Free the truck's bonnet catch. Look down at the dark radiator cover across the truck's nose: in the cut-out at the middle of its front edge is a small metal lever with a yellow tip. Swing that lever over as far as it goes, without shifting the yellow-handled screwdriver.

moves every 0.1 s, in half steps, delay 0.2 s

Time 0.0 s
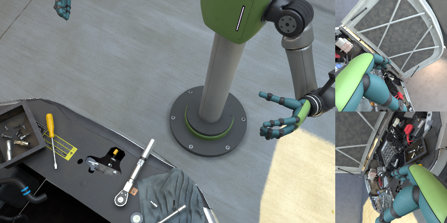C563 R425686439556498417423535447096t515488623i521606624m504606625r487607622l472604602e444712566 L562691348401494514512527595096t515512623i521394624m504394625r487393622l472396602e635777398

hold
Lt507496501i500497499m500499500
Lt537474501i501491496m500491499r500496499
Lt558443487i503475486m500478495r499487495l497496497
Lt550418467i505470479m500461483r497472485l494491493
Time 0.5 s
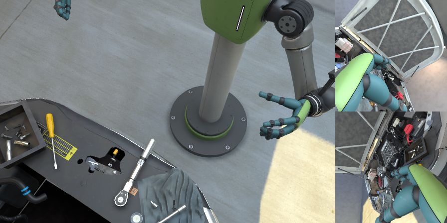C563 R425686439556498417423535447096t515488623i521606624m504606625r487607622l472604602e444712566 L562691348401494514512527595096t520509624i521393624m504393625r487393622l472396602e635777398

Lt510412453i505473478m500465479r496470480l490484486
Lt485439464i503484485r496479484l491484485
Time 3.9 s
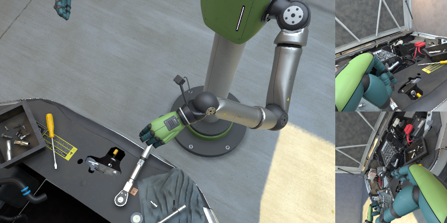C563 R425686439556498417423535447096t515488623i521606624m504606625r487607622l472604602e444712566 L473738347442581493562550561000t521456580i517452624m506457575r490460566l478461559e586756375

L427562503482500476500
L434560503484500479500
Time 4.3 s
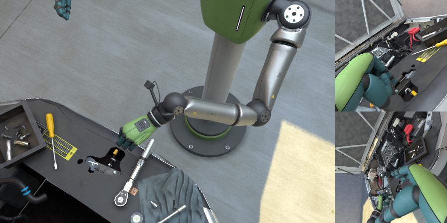C563 R425686439556498417423535447096t515488623i521606624m504606625r487607622l472604602e444712566 L457752347458589481572545553000t521456580i517452625m506457575r490460566l478461559e571753378

L477528500
L490510500497500500500
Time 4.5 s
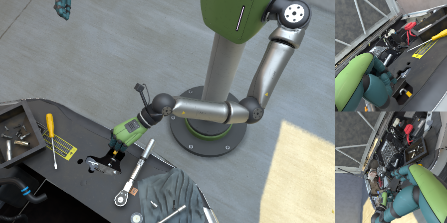C563 R425686439556498417423535447096t515488623i521606624m504606625r487607622l472604602e444712566 L452757347463590478575543550000t521456580i517452625m506457575r490460566l478461559e567752380

L500502500
hold
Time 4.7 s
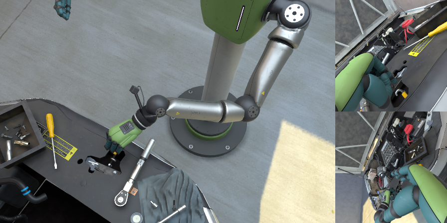C563 R425686439556498417423535447096t515488623i521606624m504606625r487607622l472604602e444712566 L450759347464590477576543550000t521456580i517452624m506457575r490460566l478461559e566752381

hold
L497516500
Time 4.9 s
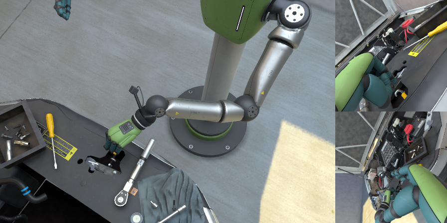C563 R425686439556498417423535447096t515488623i521606624m504606625r487607622l472604602e444712566 L450759347464590476576543550000t521456580i517452625m506457575r490460566l478461559e566752381

L494540502
L492550503
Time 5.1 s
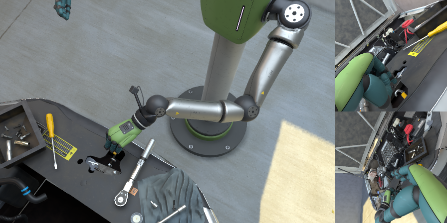C563 R425686439556498417423535447096t515488623i521606624m504606625r487607622l472604602e444712566 L450759347464590476575543550000t521456580i517452625m506457575r490460566l478461559e566753381

L497544502
L498534501
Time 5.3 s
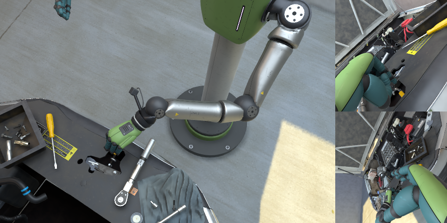C563 R425686439556498417423535447096t515488623i521606624m504606625r487607622l472604602e444712566 L449765348464590476576543550000t521456580i517452625m506457575r490460566l478461559e566755382

L498528501
L500518500
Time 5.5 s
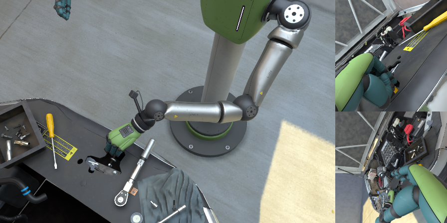C563 R425686439556498417423535447096t515488623i521606624m504606625r487607622l472604602e444712566 L449770348464590476575543550000t521456580i517452624m506457575r490460566l478461559e567757383

L503508498
L509502496
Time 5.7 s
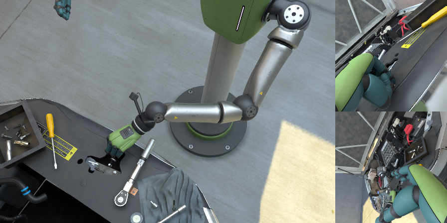C563 R425686439556498417423535447096t515488623i521606624m504606625r487607622l472604602e444712566 L448772348464590476575543550000t521456580i517452624m506457575r490460566l478461559e567758384

L512502493
L518502491
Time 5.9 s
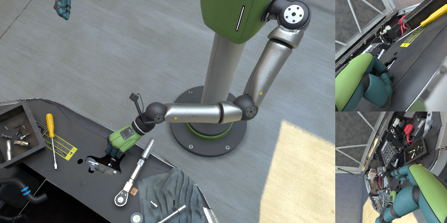C563 R425686439556498417423535447096t515488623i521606624m504606625r487607622l472604602e444712566 L449772347464590476575543550000t521456580i517452625m506457575r490460566l478461559e568758384

L525502486
L525502483
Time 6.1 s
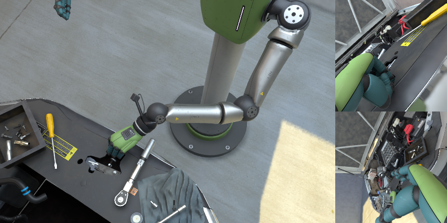C563 R425686439556498417423535447096t515488623i521606624m504606625r487607622l472604602e444712566 L450772347464590476575543550000t521456580i517452625m506457575r490460566l478461559e569758383

L524502482
L519502485i500503499
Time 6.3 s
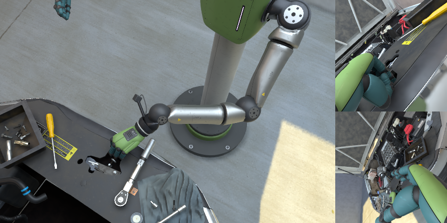C563 R425686439556498417423535447096t515488623i521606624m504606625r487607622l472604602e444712566 L453772346464590477575543549000t521456580i517450625m506457575r490460566l478461559e571759382

hold
Li501504499
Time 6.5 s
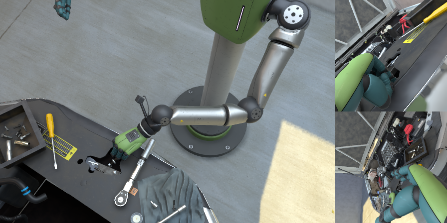C563 R425686439556498417423535447096t515488623i521606624m504606625r487607622l472604602e444712566 L454772345464590477576543549000t521456580i517449625m506457575r490460566l478461559e572759382

Li501505498
Li501506498
L502502493
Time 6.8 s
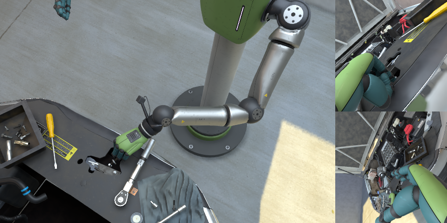C563 R425686439556498417423535447096t515488623i521606624m504606625r487607622l472604602e444712566 L454772345464590477576543549000t521456580i517449626m506457575r490460566l478461559e573759382

L490502500i500506498
L480502507t500501501i500506498e480492503
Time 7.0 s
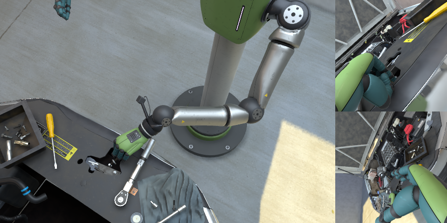C563 R425686439556498417423535447096t515488623i521606624m504606625r487607622l472604602e444712566 L454772345464590477576543549000t521456580i517449626m506457575r490460566l478461559e572759382

L477502510i500506498
L480496507i501506498
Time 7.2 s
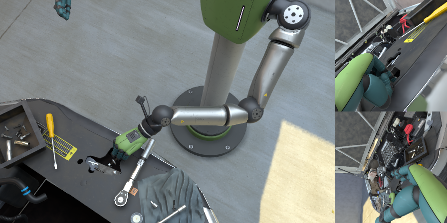C563 R425686439556498417423535447096t515488623i521606624m504606625r487607622l472604602e444712566 L452772346464590477575543549000t521456580i517451625m506457575r490460566l478461559e570758382

L486488505
L494468505i500503499
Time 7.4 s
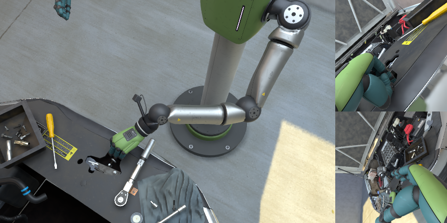C563 R425686439556498417423535447096t515488623i521606624m504606625r487607622l472604602e444712566 L450772347464590477575543550000t521456580i517453624m506457575r490460566l478461559e568757383

L502444506t500499500i500502499
L510424513i500499500
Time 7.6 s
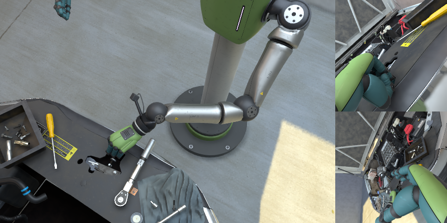C563 R425686439556498417423535447096t515488623i521606624m504606625r487607622l472604602e444712566 L449770348464590476575543550000t521457581i518456623m506457575r490460566l478461559e567756383

L522410516i499497501
L537410522i499496502
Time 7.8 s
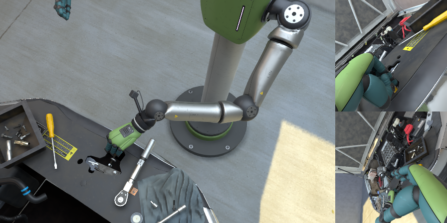C563 R425686439556498417423535447096t515488623i521606624m504606625r487607622l472604602e444712566 L450761349464590476575543550000t521456581i518457623m506457575r490460566l478461559e567754381

L551418531e526480475
L560432540i500499500
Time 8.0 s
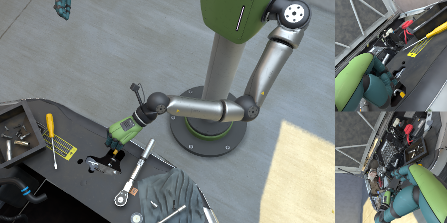C563 R425686439556498417423535447096t515488623i521606624m504606625r487607622l472604602e444712566 L452753350464590476575543550000t521456581i518454624m506457575r490460566l478461559e568752379

L560448540
L545468529
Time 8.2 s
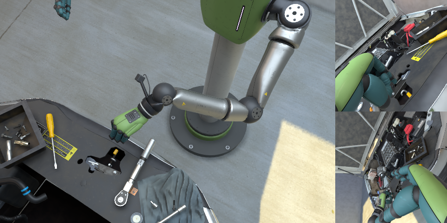C563 R425686439556498417423535447096t515488623i521606624m504606625r487607622l472604602e444712566 L458745354464590476575544550000t521456581i517453624m506457575r490460566l478461559e572750377

L520488513
L504500502502500499500
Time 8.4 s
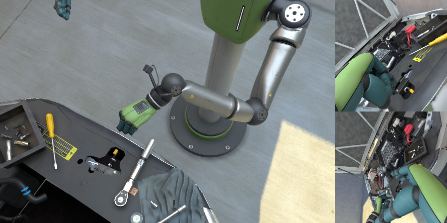C563 R425686439556498417423535447096t515488623i521606624m504606625r487607622l472604602e444712566 L465740358464590476575544549000t521456581i518454624m506457575r490460566l478461559e574750375

hold
hold
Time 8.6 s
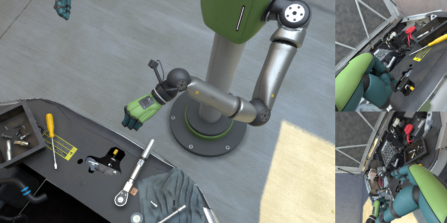C563 R425686439556498417423535447096t515488623i521606624m504606625r487607622l472604602e444712566 L466739359464590476575543550000t521456581i518454624m506457575r490460566l478461559e575751375

hold
L498500501
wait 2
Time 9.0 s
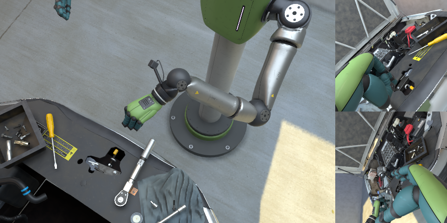C563 R425686439556498417423535447096t515488623i521606624m504606625r487607622l472604602e444712566 L466739359464590476575543550000t521456581i518454624m506457575r490460566l478461559e575750375

hold
hold
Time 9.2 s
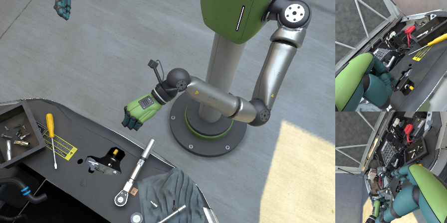C563 R425686439556498417423535447096t515488623i521606624m504606625r487607622l472604602e444712566 L466739359464590476575543550000t521456581i518454624m506457575r490460566l478461559e575750375

hold
hold
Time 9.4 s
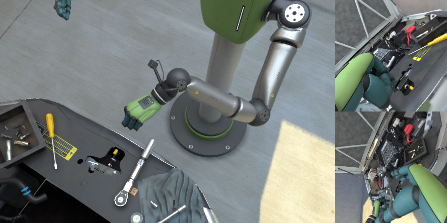C563 R425686439556498417423535447096t515488623i521606624m504606625r487607622l472604602e444712566 L466739359464590476575543550000t521456581i518454624m506457575r490460566l478461559e575750375

hold
hold
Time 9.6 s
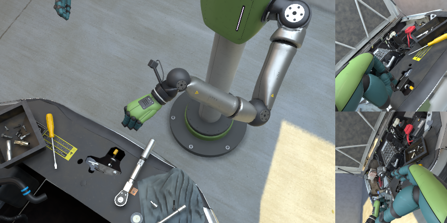C563 R425686439556498417423535447096t515488623i521606624m504606625r487607622l472604602e444712566 L466739359464590476575543550000t521456581i518454624m506457575r490460566l478461559e575750375

hold
hold
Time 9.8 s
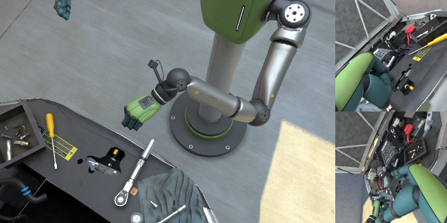C563 R425686439556498417423535447096t515488623i521606624m504606625r487607622l472604602e444712566 L466739359464590476575543550000t521456581i518454624m506457575r490460566l478461559e575750375

Li500498501
done
